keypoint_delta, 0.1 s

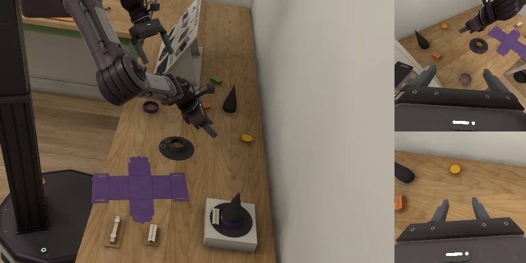R 166 891 1120, 64 76 14, 22 -1 -97, 54. L -36 761 1331, 51 71 -49, -69 0 -73, 110. Base. Camera 965, 8 63 77, 99 -13 0

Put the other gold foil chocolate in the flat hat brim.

R550505516500498502501498502 L500500500 B500500500
